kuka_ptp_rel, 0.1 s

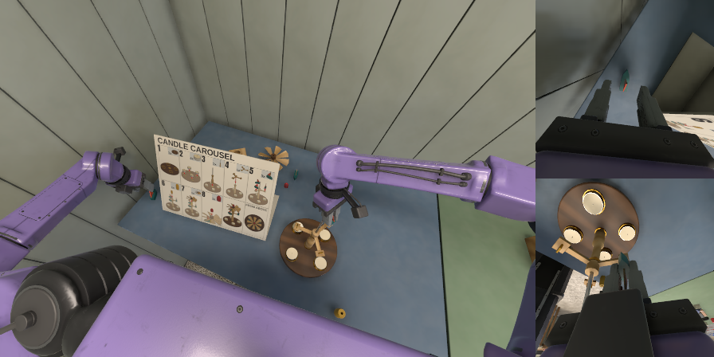R joints 104 27 68 110 -45 -102 57, 387 -87 169, -15 -21 -97, 81 -59 0, 16. L joints 120 119 48 108 46 78 -7, 350 580 78, 24 8 -97, 32 -95 0, 42. Torso joints 826. Base. Head 17 56. Camera 118 21 710, 54 16 -83, 29 -96 0

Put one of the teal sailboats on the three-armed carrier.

R: PTP_REL {A1 -0.12, A2 0.13, A3 -0.16, A4 0.30, A5 -0.35, A6 0.25, A7 0.07}
R: GRIP(10.0)
